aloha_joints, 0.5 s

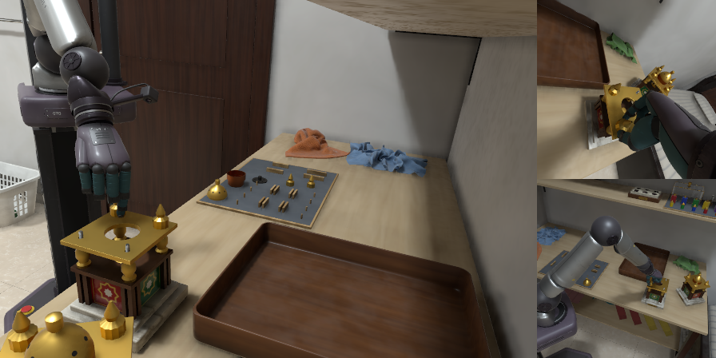R joints 15 42 19 97 -62 11 53, 641 6 173, 0 0 -100, 100 0 0, 9, tips 14 30 124, 16 64 126, 6 45 69, -10 42 62, -22 40 56. Torso joints 735. Camera 1263 -112 472, -77 52 -37, 53 84 8
[0.263, 0.732, 0.330, 1.688, -1.082, 0.190, 0.928, 0.10, 0.014, 0.030, 0.124, 0.016, 0.064, 0.126, 0.006, 0.045, 0.069, -0.010, 0.042, 0.062, -0.022, 0.040, 0.056, 0.735]

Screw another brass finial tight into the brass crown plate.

[0.263, 0.732, 0.332, 1.687, -1.081, 0.192, 0.927, 0.13, 0.002, 0.029, 0.124, 0.027, 0.064, 0.125, 0.006, 0.045, 0.069, -0.010, 0.042, 0.062, -0.022, 0.040, 0.056, 0.735]
